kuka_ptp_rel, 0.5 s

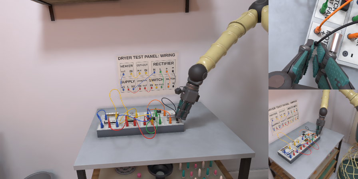R joints 136 44 34 135 -93 -38 37, 577 -149 86, 24 24 -94, 70 -71 0, 10. Torso joints 530. Camera 176 597 499, 66 -68 -30, -73 -68 -6

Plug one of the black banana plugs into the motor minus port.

PTP_REL {A1 -0.80, A2 -7.96, A3 2.60, A4 -6.37, A5 19.61, A6 -12.46, A7 -10.91}
GRIP(5.8)
